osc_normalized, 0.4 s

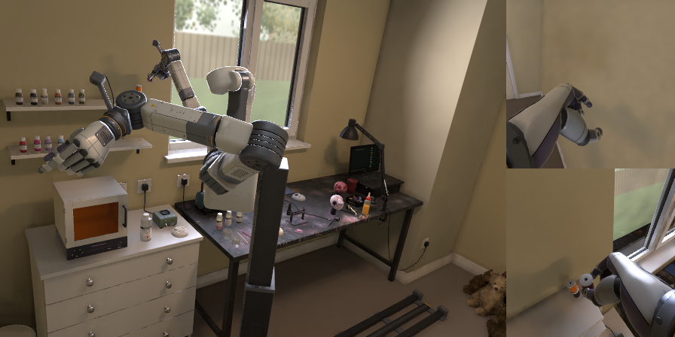R 552 -707 807, 70 -11 -71, -15 -99 0, 4, tips 16 34 125, 16 60 125, 6 45 62, -10 43 56, -22 42 51. L 389 600 797, 78 31 -54, 36 -93 0, 30, tips 15 -16 124, 15 -78 126, 6 -44 74, -10 -40 66, -21 -39 59. Base. Camera -26 1334 1097, 0 -94 -33, -99 -4 11

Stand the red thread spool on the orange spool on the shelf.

[0.016, -0.054, -0.010, 0.005, 0.004, -0.015, 1.00, 0.000, 0.000, 0.000, 0.000, 0.000, 0.000, 0.000, 0.000, 0.000, 0.000, 0.000, 0.000, 0.000, 0.000, 0.000, 0.000, 0.000, 0.000, 0.000, 0.000, 0.000, 0.37, 0.000, 0.000, 0.000, 0.000, 0.000, 0.000, 0.000, 0.000, 0.000, 0.000, 0.000, 0.000, 0.000, 0.000, 0.000, 0.000, 0.000, 0.000]
